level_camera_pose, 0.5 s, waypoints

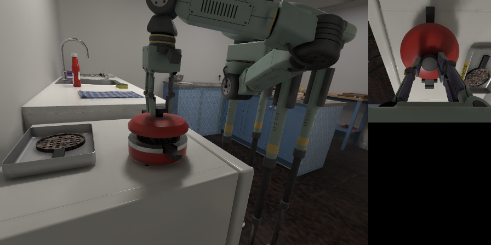R -57 103 472, 0 100 0, -88 0 -48, 36. Base. Camera 1094, 2 29 96, 100 -8 0
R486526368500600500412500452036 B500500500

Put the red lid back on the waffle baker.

R486530368500600500412500452000
